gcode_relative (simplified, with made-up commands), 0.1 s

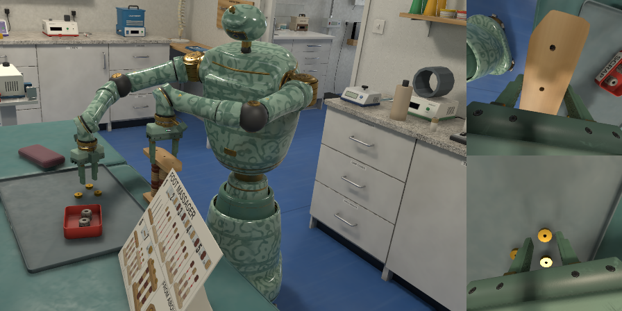R 578 -325 742, 0 -1 -100, -100 2 0, 40. L 492 -42 884, 2 0 -100, 93 -36 2, 68. Base. Camera 1511 901 1463, -78 -51 -37, -57 82 8

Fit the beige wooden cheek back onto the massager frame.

T2 G91 G1 X0.0 Y-0.1 Z-2.0 A0.0 B0.0 C0.0 S63.0
